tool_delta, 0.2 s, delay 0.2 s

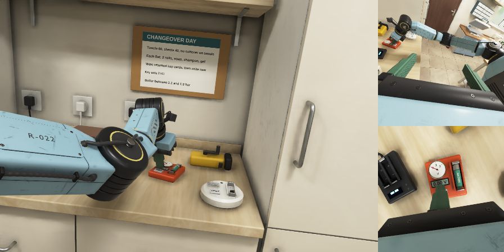R -57 348 799, 15 90 40, 94 -1 -34, 0. L -482 47 610, 89 31 -33, -29 -17 -94, 110. Camera 390, 3 26 97, 100 -10 0

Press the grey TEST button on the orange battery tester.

R502501499500500500500 L500500500
